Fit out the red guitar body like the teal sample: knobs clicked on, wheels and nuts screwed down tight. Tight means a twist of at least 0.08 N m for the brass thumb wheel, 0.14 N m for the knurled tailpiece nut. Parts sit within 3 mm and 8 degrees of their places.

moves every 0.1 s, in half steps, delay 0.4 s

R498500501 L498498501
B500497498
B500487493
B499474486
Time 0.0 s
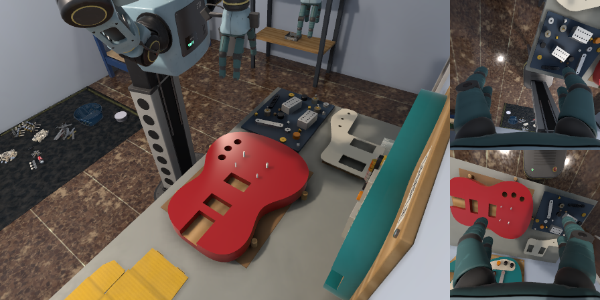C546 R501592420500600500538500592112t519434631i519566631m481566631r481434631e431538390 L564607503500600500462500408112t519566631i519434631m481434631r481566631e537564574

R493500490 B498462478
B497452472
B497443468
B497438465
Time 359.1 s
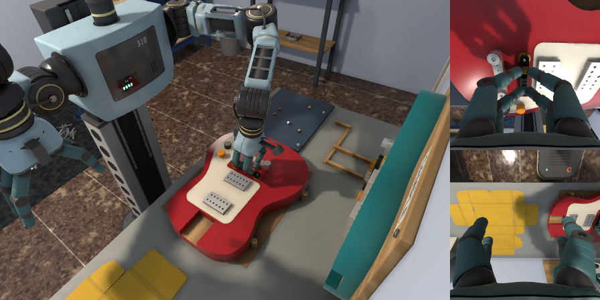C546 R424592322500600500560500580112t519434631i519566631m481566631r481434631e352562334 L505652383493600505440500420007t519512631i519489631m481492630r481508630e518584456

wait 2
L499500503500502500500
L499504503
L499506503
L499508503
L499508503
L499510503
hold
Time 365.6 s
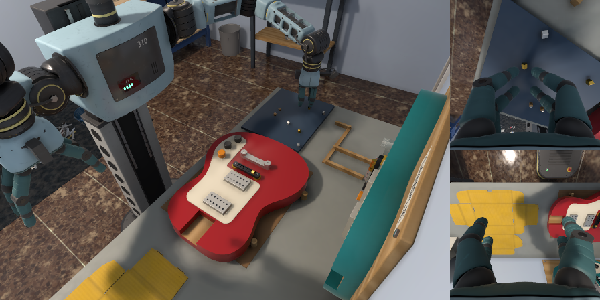C546 R424592322500600500560500580112t519434631i519566631m481566631r481434631e352562334 L561662467498600500484500401019t519517631i519483631m481482631r481518631e513588522

hold
hold
Li500499500
hold
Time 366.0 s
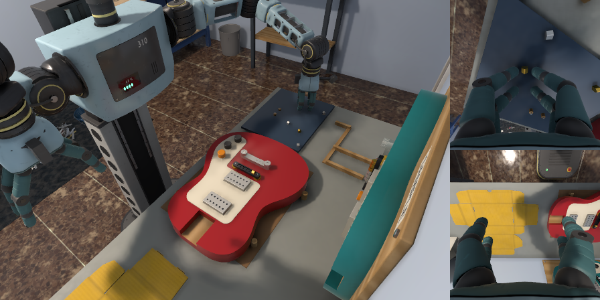C546 R424592322500600500560500580112t519434631i519566631m481566631r481434631e352562334 L561666467498600501485501401019t519518631i519483631m481482631r481518631e513589521

Lt500501500
Lt500495500i500505500m500505500r500494500
hold
Li500505500
Li500503499r500497499
Lt500497499i500505498m500504498r500495498
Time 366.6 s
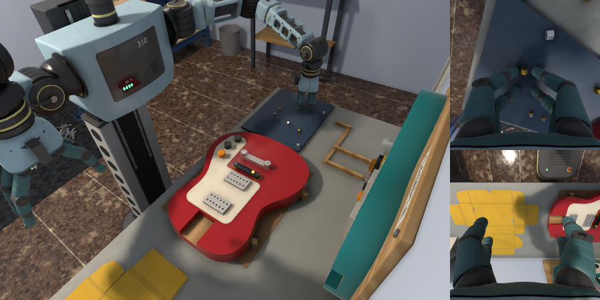C546 R424592322500600500560500580112t519434631i519566631m481566631r481434631e352562334 L561667467499600501485501401019t519517631i519482631m481482631r481518631e513589521

hold
L499496503m500503499
L499486503
L495468498
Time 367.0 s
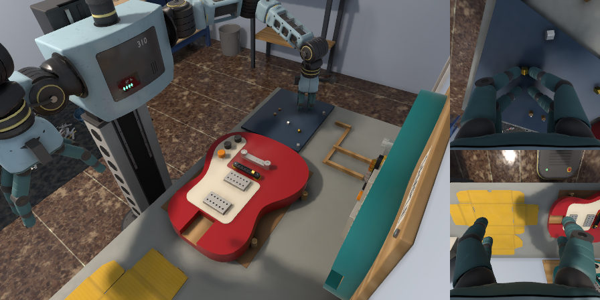C546 R424592322500600500560500580112t519434631i519566631m481566631r481434631e352562334 L561667467499600501485501401010t519513631i519487631m481487631r481512631e513589521

L488446488500502500500
L471434462498506501500e504482498
L447432429499512503500e511480480
L424440395502518504500e521476463
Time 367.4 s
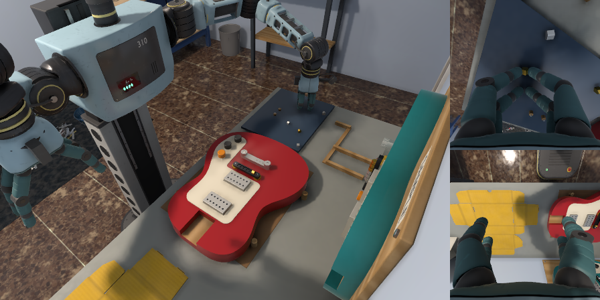C546 R424592322500600500560500580112t519434631i519566631m481566631r481434631e352562334 L561666467498600501485501401008t519512630i519488630m481490630r481508629e513588522

L408452372502522504500
L399462362502526504500
L395470357502526504500
L393476356500526504500
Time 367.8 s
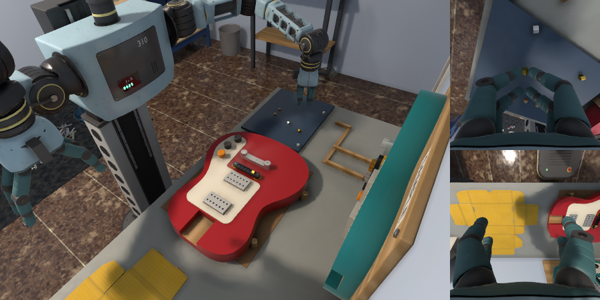C546 R424592322500600500560500580112t519434631i519566631m481566631r481434631e352562334 L558658463498600500483500402008t519512630i519488630m481490630r481508629e513586522

L392482354500526504500e535482381
L392486354500526504500
L392490354500526504500
L394492354500526504500
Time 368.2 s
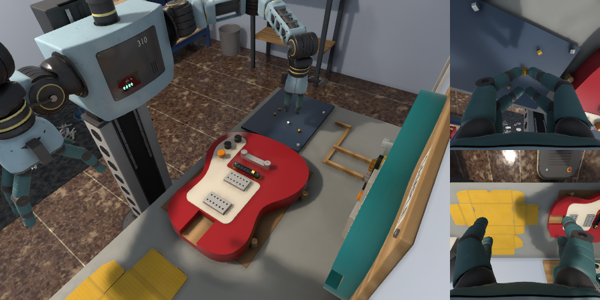C546 R424592322500600500560500580112t519434631i519566631m481566631r481434631e352562334 L543651441497600502470501405008t519512630i519488630m481490630r481508629e519584512

L392498354500528504500
L396504359500526504500
L402512369500524504500
L421518392499520503500
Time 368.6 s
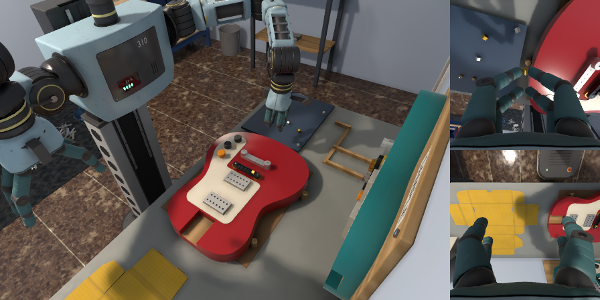C546 R424592322500600500560500580112t519434631i519566631m481566631r481434631e352562334 L524648415495600504455501411007t519512630i519488630m481490630r481508629e524581486

L441524421499514503500
L465522452
L482514477498504501500
hold
